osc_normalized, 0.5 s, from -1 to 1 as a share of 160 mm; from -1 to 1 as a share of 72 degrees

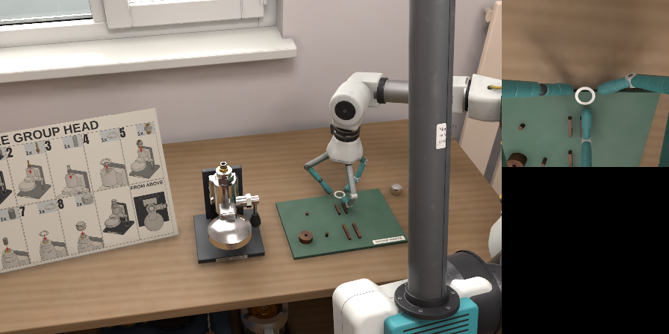R 621 -123 -12, 0 0 -100, -57 -82 0, 37, tips 0 -25 167, 22 13 167, -20 14 166. Base. Camera -351 365 928, 76 -20 -61, -27 -96 -2

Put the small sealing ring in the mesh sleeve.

[0.000, 0.000, 0.000, 0.000, 0.000, 0.000, 0.70, 0.000, 0.051, 0.001, -0.014, -0.003, 0.000, 0.044, -0.023, -0.005, 0.000, 0.000, 0.000]
